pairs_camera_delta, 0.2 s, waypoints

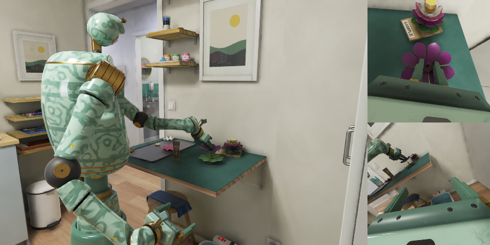R -15 334 845, 60 -8 79, 74 42 -53, 110. L 153 140 1350, 58 62 53, 57 16 -81, 24. Base. Camera 474, 0 -98 -18

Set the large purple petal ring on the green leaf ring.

R: position x=+0 y=+0 z=+0 | L: position x=+1 y=+4 z=-1 rotation rx=-0.1 ry=+0.1 rz=+0.0 grip=-4 | base forward=+0 left=+0 turn_left=+0.0
